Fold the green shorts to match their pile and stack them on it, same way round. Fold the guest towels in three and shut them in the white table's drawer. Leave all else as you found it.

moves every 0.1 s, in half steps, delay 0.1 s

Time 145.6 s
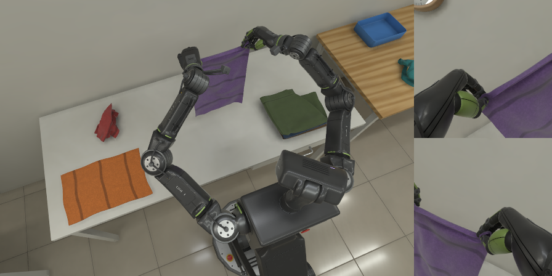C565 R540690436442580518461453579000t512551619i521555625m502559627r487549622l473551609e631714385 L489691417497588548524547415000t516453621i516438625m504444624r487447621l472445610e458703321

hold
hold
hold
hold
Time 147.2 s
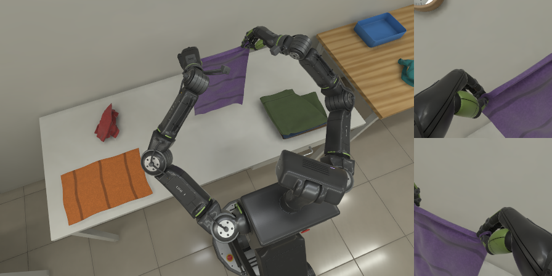C565 R540690436442580518461453579000t512551619i521555625m502559627r487549622l473551609e631714385 L489691417497588548524547415000t516453621i516438625m504444624r487447621l472445610e458703321

hold
hold
hold
hold
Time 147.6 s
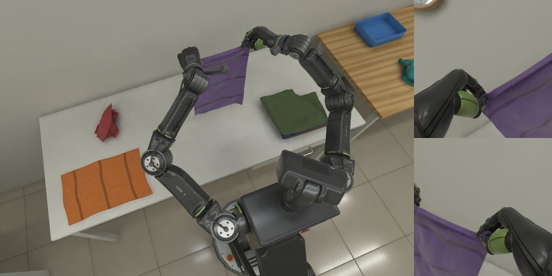C565 R540690436442580518461453579000t512551619i521555625m502559627r487549622l473551609e631714385 L489691417497588548524547415000t516453621i516438625m504444624r487447621l472445610e458703321

hold
hold
hold
hold
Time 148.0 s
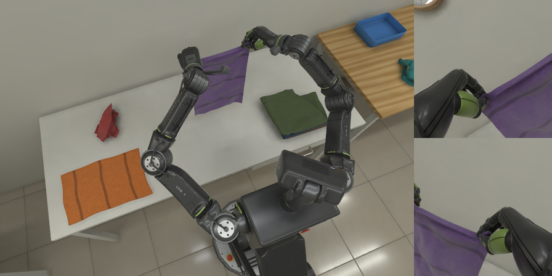C565 R540690436442580518461453579000t512551619i521555625m502559627r487549622l473551609e631714385 L489691417497588548524547415000t516453621i516438625m504444624r487447621l472445610e458703321

hold
R500498498
R497500505 L496500503
R490502512502500500500 L490502510
R484506521 L486506521502500502500
R481510528502500502500 L481508528504500501500
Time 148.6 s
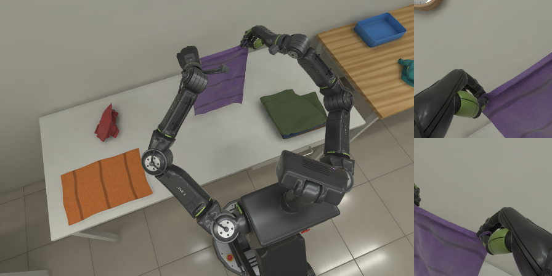C565 R538690438443580519461453579000t512551619i521555625m502559627r487549622l473551609e630714386 L487691419497588548524548415000t516453621i516438625m504444624r487447621l472445610e458703322

R477514531504500501500 L477514531504498501500
R478516533 L475516531504498501500
R478518533504500501500 L479518530
R480518532 L481518530504500501500
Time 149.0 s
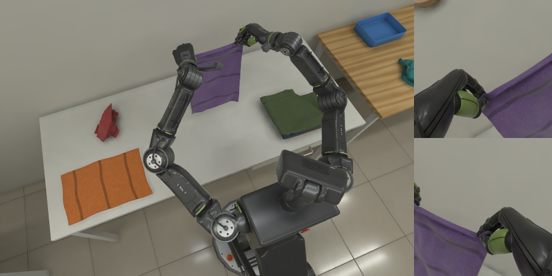C565 R533694446442579520460451578000t512551619i521555625m502559627r487549622l473551609e625715387 L482695426496586551524550417000t516453621i516438625m504444624r487447621l472445610e459706324

R481520530504502501500 L481520530
R483520530505502503500 L483522530504498501500
R485524529 L485524529504498501500
R487524529502500502500 L485524527504500501500
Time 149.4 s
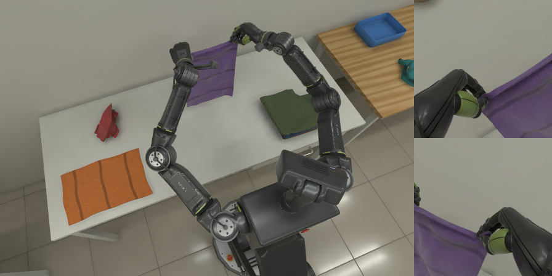C565 R529699453441578522461449577000t512551619i521555625m502559627r487549622l473551609e620717387 L478700433495585552524552418000t516453621i516438625m504444624r487447621l472445610e460709326

R487524527504500501500 L487524527504500501500
R489526527504500501500 L489526527504500501500
R490530524504500501500 L490528524504500501500e506512509
R492532522 L490532522504500501500
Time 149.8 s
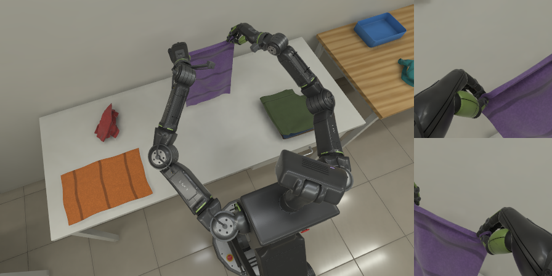C565 R526705460441577523461447575000t512551619i521555625m502559627r487549622l473551609e616720388 L476706440495584555523554419000t516453621i516438625m504444624r487447621l472445610e461713329

R494534521504502501500 L491532520
R493530518 L493530518502500502500
R494524511502500502500 L494524513
R497516507502500502500 L497516507502500502500
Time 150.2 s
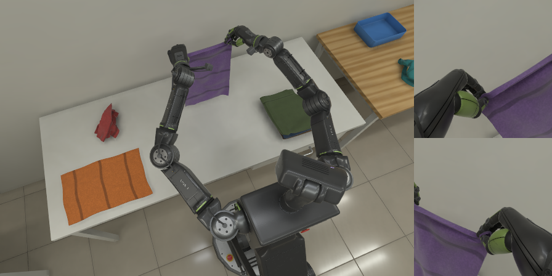C565 R524712465440576525461445574000t512551619i521555625m502559627r487549622l473551609e613724388 L473713445494583556523556420000t517453621i516438625m504444624r487447621l472445610e462716330

R500506502 L500506502
R502500498
hold
hold
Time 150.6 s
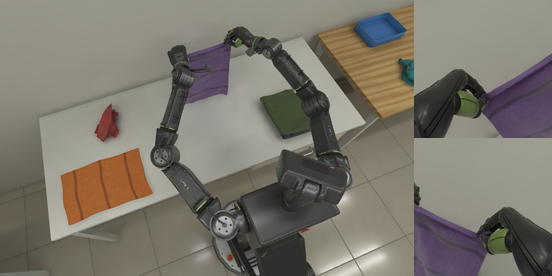C565 R524714466440576526462444574000t512551619i521555625m502559627r487549622l473551609e613726388 L473715446493582557522557421000t517453621i516438625m504444624r487447621l472445610e462718331

hold
hold
hold
hold
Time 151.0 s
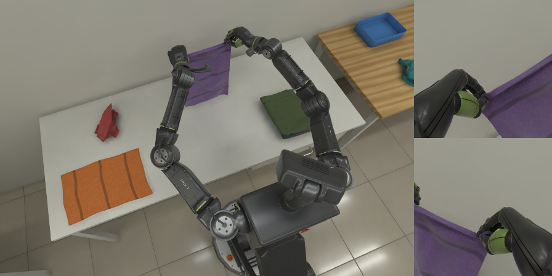C565 R524714466440576526462444574000t512551619i521555625m502559627r487549622l473551609e613726388 L473715446493582557523556421000t517453621i516438625m504444624r487447621l472445610e462718331

hold
hold
hold
hold
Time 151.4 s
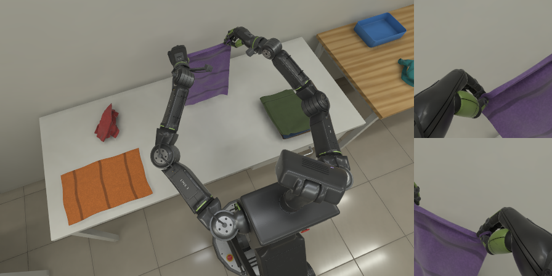C565 R524714466440576526462444574000t512551619i521555625m502559627r487549622l473551609e613726388 L473715446493582557522556421000t517453621i516438625m504444624r487447621l472445610e462718331

hold
hold
hold
hold
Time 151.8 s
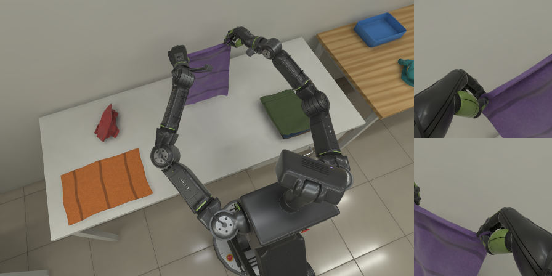C565 R524714466440576526462444574000t512551619i521555625m502559627r487549622l473551609e613726388 L473715446493582557523556421000t517453621i516438625m504444624r487447621l472445610e462718331

hold
R504504491 L502504491
R507512484498500500500 L505512485500498498500
R510520476496500499500e523508502 L508522476498498498500
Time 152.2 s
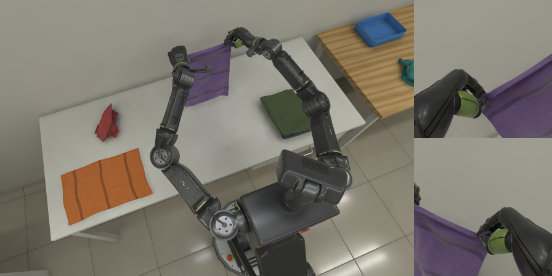C565 R524715465440576526462444574000t512551619i521555625m502559627r487549622l473551609e613726388 L474716445493582557523556421000t517453621i516438625m504444624r487447621l472445610e461718330

R512524467496500499500 L511528470498500498500
R515530463496500499500 L514534465496500499500
R515534461495500497500 L513534463496500499500
R515536463493500497500 L515536463494500499500
